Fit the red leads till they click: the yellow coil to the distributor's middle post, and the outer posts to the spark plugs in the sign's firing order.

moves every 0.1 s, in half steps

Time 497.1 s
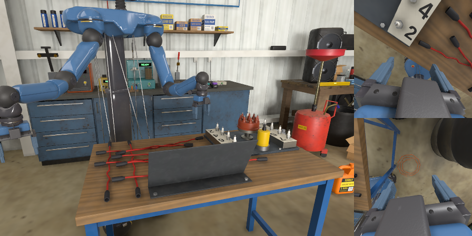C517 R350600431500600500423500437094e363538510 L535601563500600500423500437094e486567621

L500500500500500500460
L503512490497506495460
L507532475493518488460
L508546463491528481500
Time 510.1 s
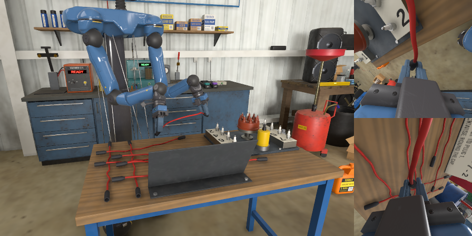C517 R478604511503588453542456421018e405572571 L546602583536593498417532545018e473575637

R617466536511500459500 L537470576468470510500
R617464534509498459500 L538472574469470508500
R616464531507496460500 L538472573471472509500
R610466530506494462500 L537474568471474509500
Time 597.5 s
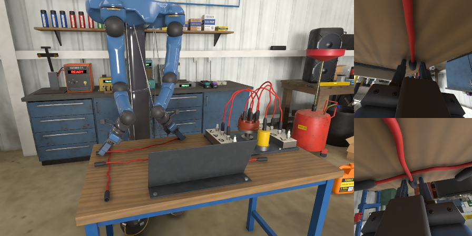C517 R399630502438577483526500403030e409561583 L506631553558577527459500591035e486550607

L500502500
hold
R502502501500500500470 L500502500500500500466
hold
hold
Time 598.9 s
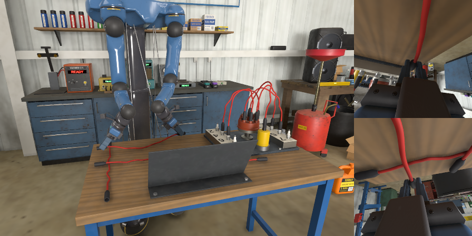C517 R402621502440579483525499403018e408562585 L505622552556579525456503590018e487552612

R543430503499504481500 L514442502478484504500
R564436503499506473500 L526446503469476506500
R582444502498508468500 L542450505463472507500
R595452501497508466500 L554454506461470508500
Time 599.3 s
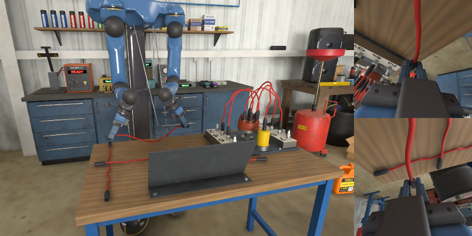C517 R417608503457589484520492402018e409562585 L512610553549586514440521577018e492557622

R606456500497508464500 L562456508462468508500
R610460499497508464500 L566456510462466508500
R612466499495506464500 L569456513462466508500
R613468497493506463500 L571454513462466508500
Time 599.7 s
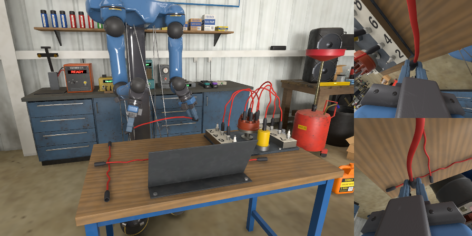C517 R441600502481597483512485402018e412561580 L527601555540592500421535551018e496560633

R613468497493506463500 L571452513463466507500
R613470497493506463500 L569452513465464507500
R611472497493506463500 L567454514464464509500
R609474496494506461500 L567454514462466508500
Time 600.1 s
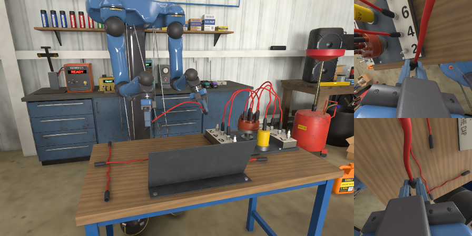C517 R466593502507597478502478402018e416560577 L542590558536592484409538517018e498561639

R608478498492506461500 L566456516465466507500
R608482498492504462500 L566456518465464507500
R608484500492504462500 L566460518465464507500
R603486501491504464500 L564464517467468508500
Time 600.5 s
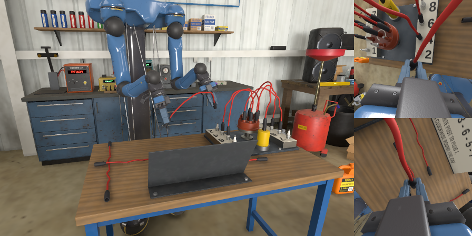C517 R489589502533590472491473404018e419560575 L557581562537588470407533482018e499561644

R589488499492504469500 L556468515471472507500
R571490498495502474500 L544474512476478506500
R538496498496500484500 L523486506487488503500
R511500499 L506494502496496501500
